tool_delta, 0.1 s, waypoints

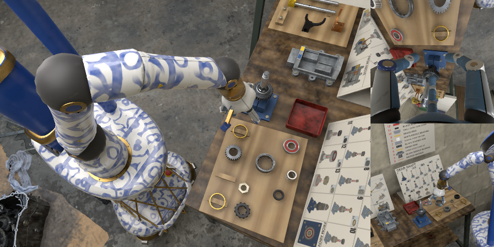R 83 768 371, 27 96 9, -55 8 83, 61, tips 0 -39 146, 33 19 147, -33 19 147. Base. Camera 919, -12 91 40, 99 13 0

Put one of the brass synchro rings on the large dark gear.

R534499558493521493501t500500501i500500500m500500500 B500500500
